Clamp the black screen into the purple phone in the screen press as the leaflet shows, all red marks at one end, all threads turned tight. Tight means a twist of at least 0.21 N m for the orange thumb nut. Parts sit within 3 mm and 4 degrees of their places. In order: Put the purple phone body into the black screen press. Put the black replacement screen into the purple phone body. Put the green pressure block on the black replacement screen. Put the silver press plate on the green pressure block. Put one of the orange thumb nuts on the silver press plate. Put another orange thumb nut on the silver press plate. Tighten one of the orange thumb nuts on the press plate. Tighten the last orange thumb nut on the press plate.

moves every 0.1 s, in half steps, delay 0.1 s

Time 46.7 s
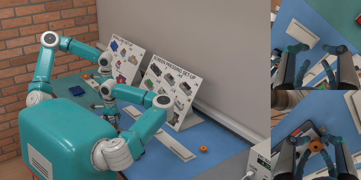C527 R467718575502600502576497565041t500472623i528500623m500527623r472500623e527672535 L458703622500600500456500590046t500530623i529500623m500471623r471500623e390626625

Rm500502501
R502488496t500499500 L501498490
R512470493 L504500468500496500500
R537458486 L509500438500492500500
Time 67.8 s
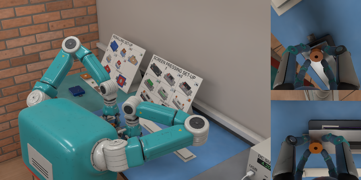C527 R494720533500600500499500600040t500473623i527500623m500527623r473500623e555675496 L466719575500600500546500589041t500527623i527500623m500473623r473500623e420630617

R500498500500382500500 L498498498500384500500
R498496500502380500500 L498496498500384500500
R498498500502410500500 L498498500500416502500
R498498498500458498500 L500496500500460500500
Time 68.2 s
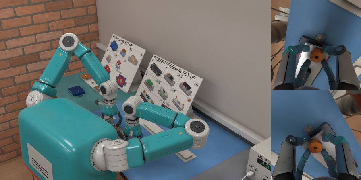C527 R494720533499600500428499569040t500473623i527500623m500527623r473500623e555680497 L466719575500600500471500596041t500527623i527500623m500473623r473500623e419623609

hold
R498496498500500500500 L498498498500500500500
hold
R500498500
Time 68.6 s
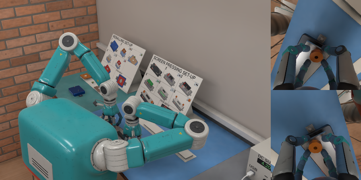C527 R494720533500600500425500566040t500473623i527500623m500527623r473500623e555680497 L466719575500600500466500594041t500527623i527500623m500473623r473500623e419622609

hold
hold
R500500500
hold
hold
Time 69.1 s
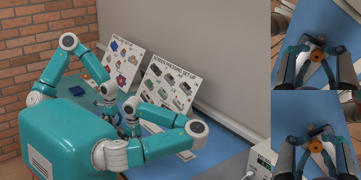C527 R494720533500600500425500566040t500473623i527500623m500527623r473500623e555680497 L466719575500600500467500594041t500527623i527500623m500473623r473500623e419622609

Rt500501500
R498496500500506500500t500509500i492500500m500491500r508500500 L500496500500506500500t500492500i492500500m500508500r508500500
R498496500500518500500t500512500i489500500m500489500r511500500 L500496500500518500500t500489500i489500500m500511500r511500500
R498498498500558500500i489500500m500489500r511500500e500486496 L498498500500556500500t500489500i489500500m500511500r511500500
R498498498500596500500t500502498i499500499m500499499r501500499 L498498498500594500500t500500499i500500499m500501499r501500499
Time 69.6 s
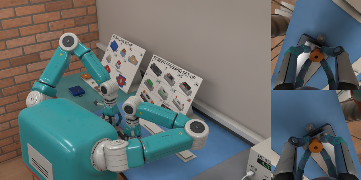C527 R494720533500600500439500580028t500479625i521500624m500521624r480500624e555679497 L466719575500600500485500599028t500521624i520500623m500480624r479500624e419624611

R498498500500616500500t500507495i491500494m500491494r507500495 L498498498500612500500t500494496i493500496m500508495r509500495
R498500500498620500500t500514492i483500490m500482489r516500490e500476494 L498500498500614500500t500488492i485500490m500516490r517500489e504532532
R498498500498620500500t500516492i481500489m500480489r519500490 L498498498500616498500t500486492i482500490m500518490r519500489
R498496500500620500500m500482490r517500491 L498496498498616498500t500487493
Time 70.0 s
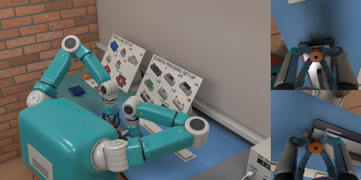C527 R494720533500600499511501599026t500480623i520500622m500519622r481500622e555674496 L466720575500600500555500584026t500520622i519500621m500481622r480500622e420632618

R498496500500620500500t500512494i486500493m500485493r514500493 L498496498500614500500r518500491
R498496500500622500500t500514493i484500492m500483491r516500492 L498494498500616500500e505530522
R498496500500620500500i483500491m500482490r517500491 L498494498500614500500
R498496500500620498500m500482491e496470496 L498496498500614498500
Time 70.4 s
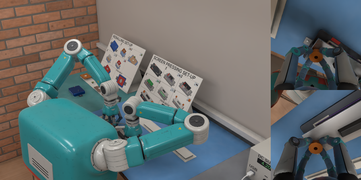C527 R494720533500600500584500555026t500480623i519500622m500519622r481500622e555670495 L466720575499600500599501514026t500520622i519500621m500481622r480500622e421639624

R498496500500620500500 L498496498500616498500
R498496500500620500500 L498494498500616500500
R498496500500620500500 L498494498500616500500e503526512
R498496500500618500500 L498494498498614500500
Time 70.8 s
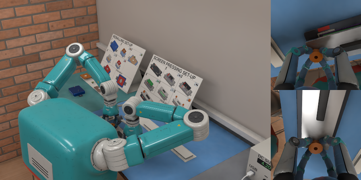C527 R494720533500600500595500470026t500480622i519500621m500519622r481500621e554665494 L466720575500600500575501434026t500520622i519500621m500481622r480500622e422645628

R498496500500620500500e494476496 L498494498500614500500t500490495i487501493m500513493r514501493
R498496500498620500500 L498494498500616500500t500488494i484501492m500516492r516501492
R498496500498620498500 L498494498500616498500t500490495i487501494m500514493r514501493e501522510
R498496500500620498500 L498496498500616500500t500491496i488501494m500512494r512501494
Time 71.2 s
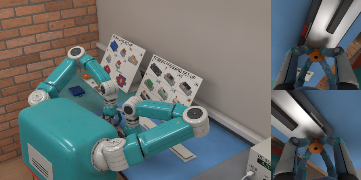C527 R494720533500600500537500407026t500480622i519500621m500520622r481500621e553660493 L466720575500600500500500400026t500520622i519500621m500481622r480500622e422651630

R498496500500620500500t500512494i485499493m500483492r515499493e494476494 L498496498500616500500t500492496i490501495m500511495r511501495
R498496500500620500500t500514493i483499491m500481490r517499491 L498494498500614500500t500491496i488501494m500512494r512501494
R498496500498620500500t500509495i489499495m499488494r510499495 L498494498500616500500t500492497i490501496m500511495r512501495e502518508
R498496500500620500500t500511495i487499494m499486493r512499494 L498496498500616500500i490501496r512501495
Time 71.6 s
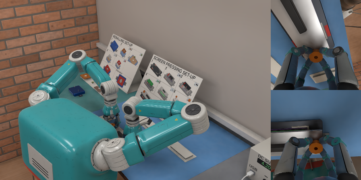C527 R494720533500600500452500412026t500480622i520500622m500520622r481500621e552656492 L466720575500600500425500434026t500520622i519500621m500480622r480500622e423656632

R498496500500620498500t500513494i484499493m499483492r515499493 L498496498500614500500i490501495r511501495
R498496500498620498500i483499492m499482491e492476500 L498496498500616500500t500492496i490501495r512501494
R498496498498620500500t500514493i482499491m500481490r517499492 L498496500500616498500i490501495r512501494
R500496498500612500500i482499491r516499492 L498494500500608498500i490501495r512501494e500514504
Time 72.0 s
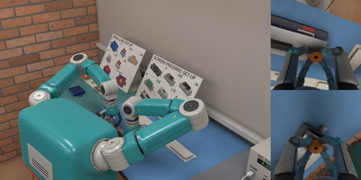C527 R494720533500600500402500482026t500480622i520500622m500520622r481500621e550651492 L466720575500600500401500513027t500520622i519500621m500480622r480500622e424661634

R498496498500572500500t500512494i485499493m500485492r513499493 L498494500500568500500i490501495r512501494
Rt500509496i489499495m499488495r510499496 L498494498500524500500i489501495r511501495
R498496500500504500500i489499495r510499496 Li489501495r511501495
Ri489499495r510499496 Li489501495r511501495
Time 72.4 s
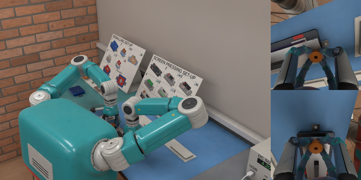C527 R494720533500600500403500524026t500480622i520500622m500520622r481500622e550650491 L466720575500600500414500552027t500520622i520500621m500480622r480500622e424662634

Ri488499495r510499495 Li490502496r512502495
Ri488499495m499488494r510499495 Li490502495r512502494
Li490502495r512502494
Li490502495r512502494
Li490502496r512502495
Li490502496r512502495
Li490502496r512502495
Li490502495r512502494
R498496498500498500500t500505498i494499498m500494498r505499498 L498492498500498500500t500496499i495501498m500506498r506501498
R498496498500492500500t500501500i499500500m500499500r501500500 L498492498500492500500t500499500i499500500m500501500r501500500
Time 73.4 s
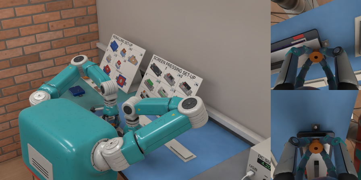C527 R494720533500600500403500524027t500480623i520500622m500520622r480500622e550650491 L466720575500600499414500551027t500520622i520500622m500480622r480500622e424662634

R498496500500464500500t500499500i501500500m500501500r499500500 L498494498500466500500t500501500i502500500m500499500r499500500
R498498500500420500500t500497500i503500500m500503500r497500500e504508504 L498494500500424500500t500502500i503500500m500497500r497500500
R498498500502392500500t500497500i503500500m500504500r496500500 L498496500500394500500t500503499m500497499r497500499
R500498498502382500500m500503500r497500500 L498498500500386502500i503500500
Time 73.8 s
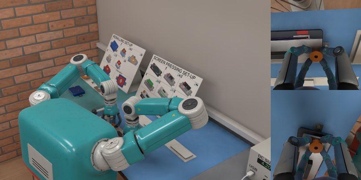C527 R493720533500600500404500474033t500477623i523500623m500523622r478500622e551652492 L466719575500600500400500504032t500523622i522500622m500478622r477500622e423659633

R500498498500380500500t500498500i502500500 L498498498500386502500m500498500e498476492
R500498500500380500500t500498500m500501500r499500500 L500498500500386500500t500502501i503500501m500498501r498500501
R498496500502382500500m500501500r498500501 L498498498500386500500t500502501i503500501m500497501r498500501
R498498498502382500500i502500500m500502500r498500501e506518502 L498498498500384502500t500502501r498500501e496474492
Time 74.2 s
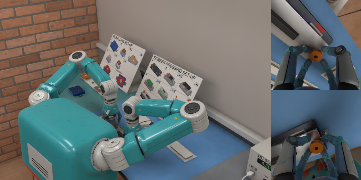C527 R494720533500600500459500409037t500474623i525500623m500525622r476500622e553657493 L466720575500600500431500428037t500526623i525500623m500475622r475500622e423655632

R498498498500380500500t500499500r498500501 L500496498500384500500
R498498498500380500500m500502501r498500501 L498496500500386500500i501500500
R498496500502380500500t500499500 L498498500500386500500r499500500e494476492
R500498498502380500500 L500498498500384500500
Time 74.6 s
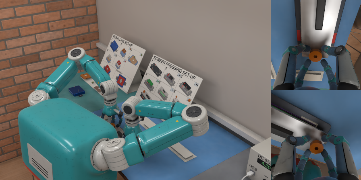C527 R494720533500600500545500411040t500473623i527500623m500527623r474500623e554662494 L466720575500600500508500400040t500527623i526500623m500474623r474500623e422649630

R500498498500380500500r499500500e504520504 L498496498500384500500
R498496500500380500500 L498496500500384500500
R498498500500380500500 L498498500500384500500e497468482
R500498498502380500500 L500498498500384500500
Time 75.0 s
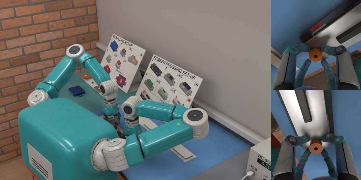C527 R494720533500600500598500478041t500473623i527500623m500527623r473500623e554666495 L466720575500600500581500441040t500527623i527500623m500474623r473500623e421643627

R500498498502380500500e504518500 L498498498500386500500
R498498500500380500500 L498498498500386502500
R498496500500382500500 L498496498500386502500e497468478
R500498500500380500500 L500496500500384500500
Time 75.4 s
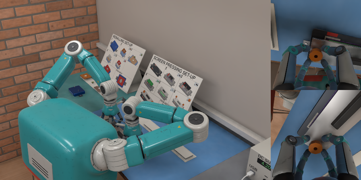C527 R494720533500600500579500561041t500473623i527500623m500527623r473500623e555670495 L466720575499600500598501522040t500527623i527500623m500474623r473500623e421637623

R498498498500380500500e504522504 L500496500500384500500
R498498500500380500500 L498498498500384500500
R498498498502380500500e502518502 L498498498500384500500e498464468
R500496498502380500500 L498498498500386502500
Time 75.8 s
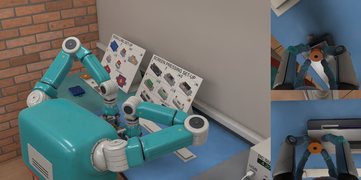C527 R494720533500600500502500600041t500473623i527500623m500527623r473500623e555675496 L466719575500600500547500588040t500527623i527500623m500474623r473500623e419630617

R498496498500380500500 L498498498500386502500
R498498500500380500500 L500498500500384500500
R500498500500406500500 L500496500502410500500
R500498498500454500500 L498496498502456500500
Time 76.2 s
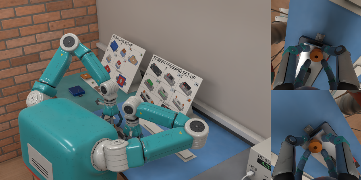C527 R494720533500600500429500570041t500473623i527500623m500527623r473500623e555680497 L466719575500600500472500596040t500527623i527500623m500474623r473500623e419623610

R498498500500488500500 L498498500500488500500
R498498500
hold
hold
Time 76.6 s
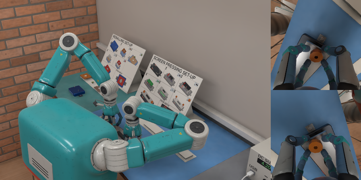C527 R494720533500600500425500566041t500473623i527500623m500527623r473500623e555680498 L466720575500600500466500594040t500527623i527500623m500474623r473500623e419623609

hold
R498496498 L500500498
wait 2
R500498498
hold
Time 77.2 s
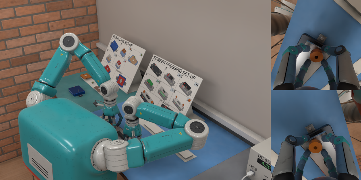C527 R494720533500600500425500566041t500473623i527500623m500527623r473500623e555680497 L466720575500600500466500594040t500527623i527500623m500474623r473500623e419623609

Rt500504500i497500501m500495500r505500500 L498496500500502500500t500496500i497500500m500503500r503500500
R498498500500506500500t500512500i489500501m500487500r512500500e500490498 L498496500500506500500t500488500i489500500m500511500r511500500
R498498500500518500500t500512500i489500500r512500500e500490498 L498498500500518500500t500488500r511500500
R498496498500558500500t500502499i496500498m500496498r504500498 L500498498500556500500t500495500i493500500m500507500r510500500
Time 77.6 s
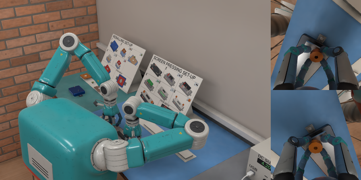C527 R494720533500600500429500571027t500479624i521500624m500520624r480500624e555679497 L466720575500600500473500596027t500520624i521500623m500480623r478500624e419624610

R498498498500596500500t500506496i492500495m500491494r509500495 L500498498500592500500t500496498i496500498m500503498r505500498
R498498500500614500500t500512492i484500490m500482489r518500489 L500500498500612500500t500489494i488500494m500512494r513500493
R498496498500618500500t500510495i487500494m500485493r515500493e500476494 L498500498500616498500t500483491i479500488m500520489r521500488e504532530
R498496498500620500500r514500493 L498498498500616498500t500482490i477500487m500522488r523500487
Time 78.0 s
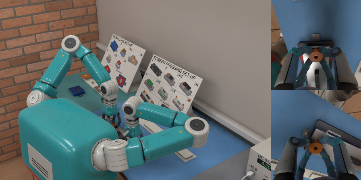C527 R494721533500600500499500600026t500480622i519500622m500519622r480500623e555675496 L466720575500600500546500589025t500519623i520500623m500481623r480500623e420630617

R498496498498620500500 L498498496500616500500t500483491
R498496498498620500500t500510495i487500494m500484492r516500492e498474496 L498498496500616500500i478500488
R498496498500620500500t500512494i485500492m500482491r518500491 L498496496498614500500
R498496498500620500500i484500492 L498496496500614500500e505530520
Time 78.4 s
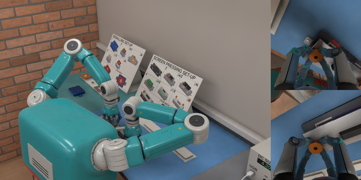C527 R494721533500600500577500564026t500480622i519500622m500519622r480500622e555670495 L466720575500600500597500524025t500519623i520500623m500481622r480500623e421638623

R498496498500620500500t500513494i483500492m500481490r519500490 L498496496500616500500
R498494498498620500500t500513493i483500491r520500489 L498496496500616498500
R496496498498620500500i482500491m500480489e496476496 L498496498498616498500e501526516
R496496498500620500500 L498496498500616500500
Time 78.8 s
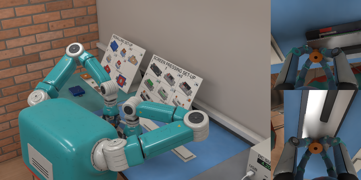C527 R494721533500600499598500481025t500480622i519500622m500519622r481500622e554666494 L466720575500600500582500442025t500519623i520500623m500481623r480500623e421644627

R496496498500620500500 L498496498500616500500t500488495i484500493m500516493r516500493
R498496500500620500500 L498496498500614500500
R496496500500620500500e494476496 L498496498500616498500e503524510
R496496500500620500500 L498498498500616498500t500488494r516500492
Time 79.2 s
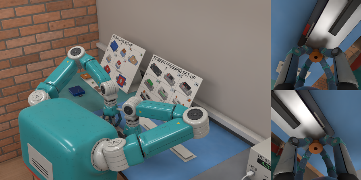C527 R494721533500600500547500412025t500480622i519500622m500519622r481500622e554662493 L466720575500600500510500401025t500519623i520500623m500480623r480500623e422650630

R498496500498618500500 L498498498500616500500
R498496500498620500500 L498498498500616500500e504522508
R498496500500620498500 L498496498500616500500
R498496500500620498500e492474498 L498496500500616500500
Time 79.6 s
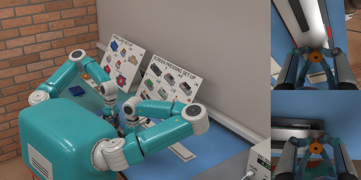C527 R494721533500600500462500407025t500480622i519500622m500519622r481500622e553658492 L466720575500600500432500427025t500519623i520500623m500480623r479500623e423655632

R498496500500620500500 L498498500500616500500
R498496500500620500500 L498496498500616498500t500487494i483500491m500517491r518500491
R498496500500622500500 L500496498500616498500e504520504
R498496498498620500500e490474497 L500498500500616500500i483500492
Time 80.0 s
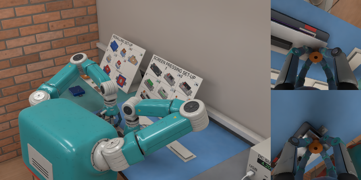C527 R494721533500600500404500470025t500480622i520500622m500519622r481500622e551653492 L466720575500600500400500503025t500519623i519500623m500481623r479500623e424660633

R498496498498612500500 L500496498502608500500i482500491m500518491r519500491
R500496498500572500500 L500496498500568500500t500485493i481500490m500519490r520500490
R500496498500528500500 L500496498500526500500t500487494i483500492m500517492r517500492
hold
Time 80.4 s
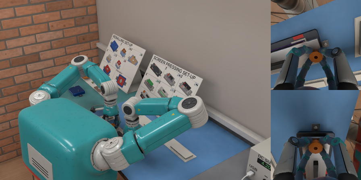C527 R494721533500600500403500524025t500480622i519500622m500519622r481500622e550650491 L466720575499600500415500553025t500519623i520500623m500481623r480500623e424663634

Lt500485492i481500490m500519490r520500490
R498496498500498500500t500510496i486499494m499485493r515499493 Lt500488495i485500493m500515493r516500493
R498496498500494500500t500504499i495500498m500495498r505500498 L498496498500494498500t500496498i495500498m500505498r506500498
R500494498500482500500t500499500i501500500m500501500r499500500 L498496498500482498500t500501500i501500500m500499500r499500500
R500494498500450500500t500498500i502500500m500502500r498500500 L498496500500444500500t500502500i502500500m500498500r498500500
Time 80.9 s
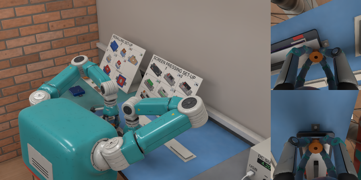C527 R494721533500600500402500521027t500479622i520500622m500520623r480500622e550650491 L466720575500600500413500550027t500520624i520500623m500480623r479500623e424662634

R500492498500418500500t500497500i503500500m500503500r497500500 L498496500500406502500t500503500i503500500m500497500r497500500e496480496
R498492498502402500500t500497500i503500500 L498498500500388502500t500504500i504500500m500496500r496500500
R498494500502398500500t500499500e506514500 L498498498500384500500t500506499i505500500m500494500r496500500
R498496500500396500500t500499500i502500500m500502500r498500500 L498498498500384500500m500496500
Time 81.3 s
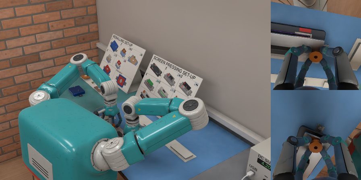C527 R494720533500600500408500462033t500476622i523500622m500523623r477500623e551653491 L466720575500600500401500485034t500524624i524500623m500476623r475500623e423658633

R498496500500398500500t500499500i503500500m500503500r497500500 L498496500500384500500t500502500e494474494
R500498498500398500500t500498500m500503500 L498498500500384500500
R500498498502398500500m500503500 L498498498500384500500i501500500r499500500
R498498498502398500500t500498501i502500501r498500501 L498498498500384500500e496476492
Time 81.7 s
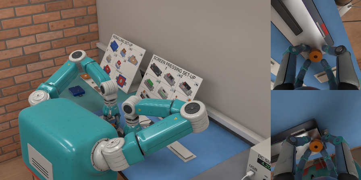C527 R494720533500600500459500409037t500475622i526500622m500526623r474500623e553657492 L466720575500600500447500415041t500527623i527500623m500473623r473500623e423653631

R498496500500398500500 L500496500500384500500
R498496500500398500500e504514504 L498496500500384500500e495472490
R500498500500398500500 L498498500500384500500
R498498498502398500500 L500498498500384500500
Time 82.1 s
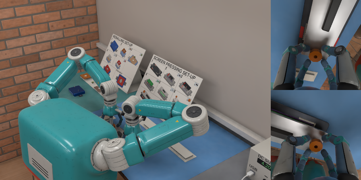C527 R494719533500600500532500405041t500473623i527500623m500527623r473500623e554661493 L466720575500600500529500404041t500527624i527500623m500473623r473500623e422648629

R498498498502398500500 L500498498500384500500e497472486
R500498498500398500500 L498498498500384500500
R500498498500398500500e502512502 L498496498500384500500
R498498500500396500500 L498496498500384500500
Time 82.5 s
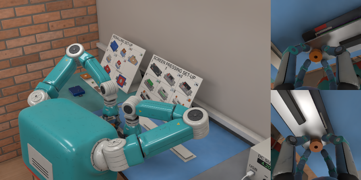C527 R494720533500600500589500454041t500473623i527500623m500527623r473500623e554665494 L466720575500600500591500460041t500527624i527500623m500473623r473500623e421642626

R498498500500398500500 L498496500500384500500e495468480
R498498500500398500500 L498498500500386500500
R500496500502398500500 L500498498500384500500
R500496498502398500500 L500498498500384500500e497468474
